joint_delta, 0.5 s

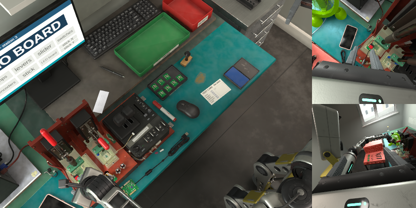R joints 66 38 -12 110 -44 78 -11, 308 -107 1373, -23 97 -10, 97 22 -14, 110. L joints 77 75 -84 68 -104 52 26, 528 613 983, 49 25 -83, 46 -89 1, 36. Torso joints 458. Camera 222 544 1997, 31 -29 -91, -69 -72 0

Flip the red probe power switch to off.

R500499500499500500499500 L492476500464506491487500
